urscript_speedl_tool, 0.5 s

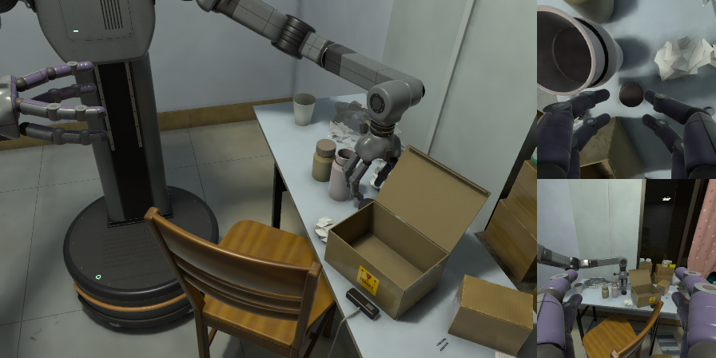R -293 466 743, 93 7 36, 37 -5 -93, 151, tips 22 -87 176, 22 87 176, -22 87 176, -22 -87 176. L 297 875 994, -1 100 -6, 96 3 28, 53, tips 22 36 176, 22 -36 176, -22 -36 176, -22 36 176. Camera 957, 2 65 76, 100 -3 0

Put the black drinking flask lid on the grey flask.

speedl(in_tool([0.000, 0.000, 0.000, 0.00, 0.00, 0.00]), a=5) # right
rq_move(0) # right
set_thumb([0.000, 0.000, 0.000]) # right
set_index([0.000, 0.000, 0.000]) # right
set_middle([0.000, 0.000, 0.000]) # right
set_ring([0.000, 0.000, 0.000]) # right
speedl(in_tool([0.003, 0.019, 0.101, 0.00, 0.00, 0.00]), a=5) # left
rq_move(166) # left
set_thumb([0.000, 0.000, 0.000]) # left
set_index([0.000, 0.000, 0.000]) # left
set_middle([0.000, 0.000, 0.000]) # left
set_ring([0.000, 0.000, 0.000]) # left
